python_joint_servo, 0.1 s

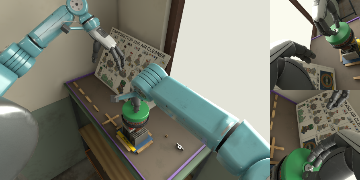R joints 134 35 -101 108 91 -57 42, 530 -57 194, 3 3 -100, 81 59 5, 19, tips 16 30 124, 24 63 125, 7 63 125. L joints 115 22 -62 55 105 -94 -38, 604 123 265, 1 0 -100, -19 98 0, 96, tips 15 12 123, 24 -106 124, 6 -106 125. Torso joints 198. Base. Camera 160 -263 620, 67 38 -64, 52 -85 4
right.servo_j([2.343, 0.613, -1.768, 1.888, 1.589, -0.997, 0.735])
right.gripper.move(0.019)
right.move_thumb(0.016, 0.030, 0.124)
right.move_index(0.024, 0.063, 0.125)
right.move_middle(0.007, 0.063, 0.125)
left.servo_j([2.000, 0.392, -1.078, 0.967, 1.837, -1.649, -0.660])
left.gripper.move(0.096)
left.move_thumb(0.015, 0.012, 0.123)
left.move_index(0.024, -0.106, 0.124)
left.move_middle(0.006, -0.106, 0.125)
torso.move(0.198)
base.move(0.000, 0.000, 0.000)

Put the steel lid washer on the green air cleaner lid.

right.gripper.move(0.029)
right.move_thumb(0.016, 0.024, 0.124)
right.move_index(0.024, 0.067, 0.125)
right.move_middle(0.007, 0.069, 0.125)
